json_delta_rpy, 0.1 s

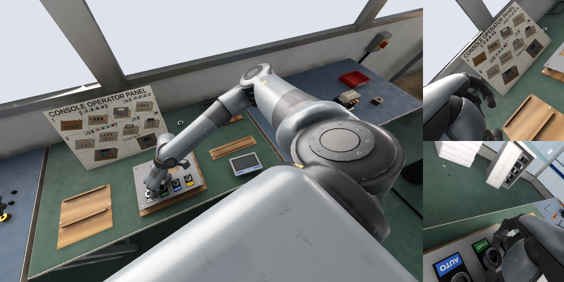R 380 37 56, 0 2 -100, -32 95 2, 19, tips 17 22 107, 26 71 109, 6 44 75, -13 41 67. L 420 393 290, 0 0 -100, -91 42 0, 19, tips 18 -21 108, 26 -70 109, 6 -44 75, -13 -40 67. Base. Head -33 57. Camera 110 -37 714, 45 -29 -84, -54 -84 0

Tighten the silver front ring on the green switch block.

{"right": {"position": {"x": -0.6, "y": 0.6, "z": -0.6}, "rotation": {"roll": -0.1, "pitch": -0.3, "yaw": 11.4}}}
